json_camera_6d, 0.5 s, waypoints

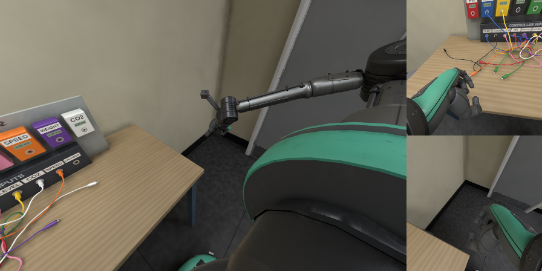R 26 -8 617, -49 61 62, 51 -37 77, 10, tips 18 29 107, 18 65 108, 7 43 74, -10 40 66, -21 39 60. L -526 538 89, 6 33 94, 98 17 -12, 12, tips 17 -28 106, 18 -66 108, 6 -44 75, -10 -40 66, -22 -39 59. Base. Head -43 37. Camera 559, 5 -76 -64
{"right": {"position": [0.026, -0.008, 0.617], "rotation": [-0.702, -0.700, 0.130, 0.515, -0.373, 0.772], "gripper": 0.010, "thumb": [0.018, 0.029, 0.107], "index": [0.018, 0.065, 0.108], "middle": [0.007, 0.043, 0.074], "ring": [-0.010, 0.040, 0.066], "little": [-0.021, 0.039, 0.060]}, "left": {"position": [-0.526, 0.538, 0.089], "rotation": [0.197, -0.928, 0.317, 0.979, 0.167, -0.121], "gripper": 0.012, "thumb": [0.017, -0.028, 0.106], "index": [0.018, -0.066, 0.108], "middle": [0.006, -0.044, 0.075], "ring": [-0.010, -0.040, 0.066], "little": [-0.022, -0.039, 0.059]}, "base": [0.000, 0.000, 0.000], "head": [-0.746, 0.643]}

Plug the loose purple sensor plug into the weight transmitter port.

{"right": {"position": [0.027, -0.008, 0.616], "rotation": [-0.702, -0.701, 0.129, 0.514, -0.373, 0.772], "gripper": 0.010, "thumb": [0.018, 0.029, 0.107], "index": [0.018, 0.065, 0.108], "middle": [0.007, 0.043, 0.074], "ring": [-0.010, 0.040, 0.066], "little": [-0.021, 0.039, 0.060]}, "left": {"position": [-0.526, 0.538, 0.088], "rotation": [0.197, -0.928, 0.317, 0.979, 0.167, -0.121], "gripper": 0.012, "thumb": [0.018, -0.028, 0.106], "index": [0.018, -0.065, 0.108], "middle": [0.006, -0.044, 0.074], "ring": [-0.010, -0.040, 0.066], "little": [-0.021, -0.040, 0.059]}, "base": [0.017, -0.080, -0.286], "head": [-0.744, 0.643]}
